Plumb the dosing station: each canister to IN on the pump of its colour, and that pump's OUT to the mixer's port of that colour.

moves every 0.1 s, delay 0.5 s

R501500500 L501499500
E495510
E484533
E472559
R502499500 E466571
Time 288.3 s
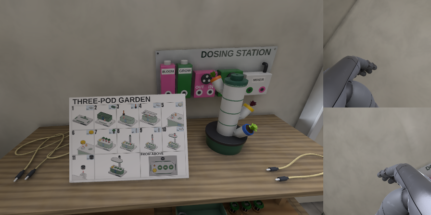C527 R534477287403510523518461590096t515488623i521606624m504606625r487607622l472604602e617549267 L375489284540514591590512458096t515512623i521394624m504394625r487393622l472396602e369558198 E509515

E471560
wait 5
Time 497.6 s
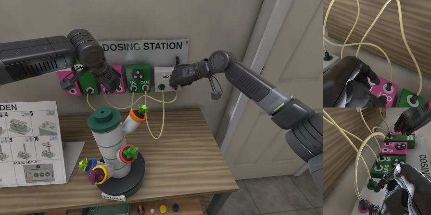C538 R516578391489571570401497487013t515527625i515566625m506544574r490540566l479539560e589564304 L439571376447552567428431495013t515473624i515433625m506456574r490460566l478461559e401529288 E500533

R496451471499493499500 L485466483501504475500
R496451471499494499500 L487469486501504478500
R495451471499494500500 L491477489501503483500e490506488
R495452470499494500500 L495486493500502490500
R496451470500494500500
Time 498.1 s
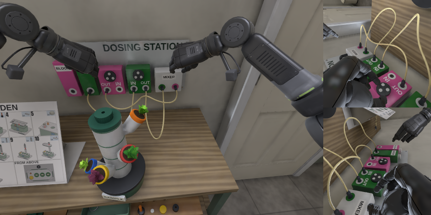C538 R514554377483571568403497478013t515527625i515566625m506544574r490540566l479539560e594553302 L433554368480567572404471500013t515473624i515433625m506456574r490460566l478461559e385533273 E500533

R496453471500494500500
R497455473499494500500
R497461477499495500500
R497469481500496500500
R499481488500498500500
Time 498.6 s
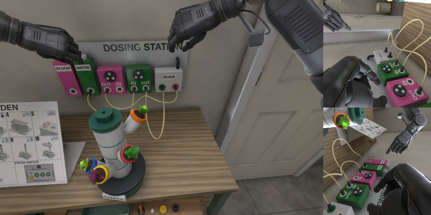C537 R512529361476572565406498467013t515527625i515566625m506544574r490540566l479539560e592539302 L429543363504568573400501505013t515473624i515434625m506456574r490460566l478461559e378538266 E500533

hold
hold
hold
hold
hold
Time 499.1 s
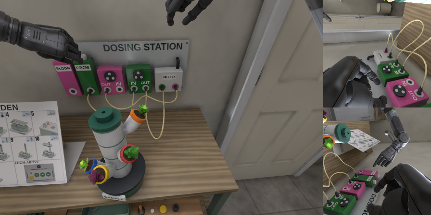C537 R510512351471573562409498460013t515527625i515566625m506544574r490540566l479539560e588530301 L429543363504568573400500505013t515473624i515434625m506456574r490460566l478461559e378538266 E500533

L502498499
R502500499
Re501498499 L503499499
hold
hold
hold
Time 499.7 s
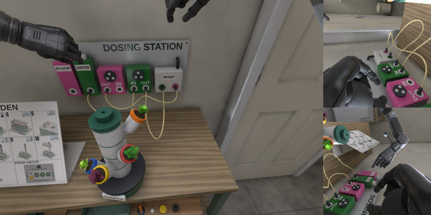C537 R510511351471573562409498460013t515527625i515566625m506544574r490540566l479539560e587529300 L429543363504568573400500505013t515473624i515434625m506456574r490460566l478461559e378538266 E500533

B500501500
R501499498 B500505500
B499511500
L499499499 B499518500
B498524501
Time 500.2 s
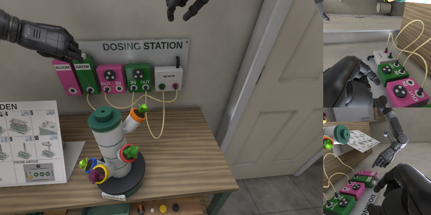C538 R510511351471573562409498460013t515527625i515566625m506544574r490540566l479539560e588528300 L429542363504568573400500505013t515473624i515434625m506456574r490460566l478461559e378538266 E500533

B498530501
B497535501
B498540501
B497545501
B497550501
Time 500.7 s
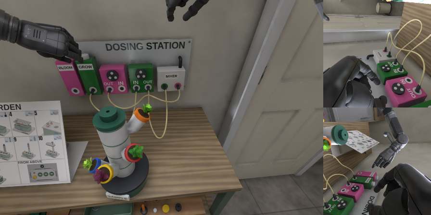C538 R510511351471573562409497460013t515527625i515566625m506544574r490540566l479539560e587528300 L429542363503568573400500505013t515473624i515434625m506456574r490460566l478461559e377538266 E500533

R499499499 B496554501
B496558502
B496561502
B496564502
B496565502
